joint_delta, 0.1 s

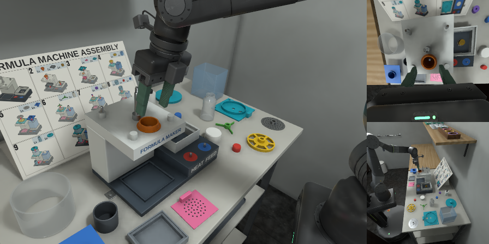R joints -23 22 85 -3 62 37, 540 122 250, 18 3 -98, -22 -97 -7, 57. Torso joints 425. Base. Camera 286 524 516, 34 -77 -54, -88 -46 9

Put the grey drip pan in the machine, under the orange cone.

R520456540574448441540 B500500500
